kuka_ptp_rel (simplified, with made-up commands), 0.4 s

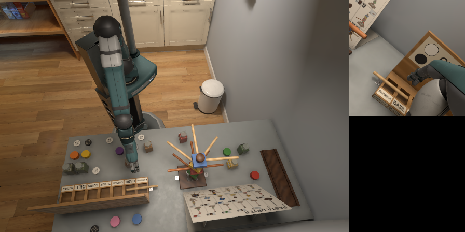R joints 42 19 123 5 6, 441 -319 203, 0 8 -100, 69 -72 -6, 96, tips 15 -12 123, 21 106 124, 4 106 125. Torso joints 696. Base. Camera 747 -450 1115, -30 42 -86, 78 62 3

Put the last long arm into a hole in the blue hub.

PTP_REL {A1 0.15, A2 6.98, A3 -4.42, A4 -4.84, A5 -1.71}
GRIP(68.5)
SET_thumb({thumb_x 0.0, thumb_y 20.5, thumb_z 1.6})
SET_index({index_x -0.1, index_y -18.4, index_z 0.8})
SET_middle({middle_x 0.0, middle_y -17.1, middle_z 0.0})
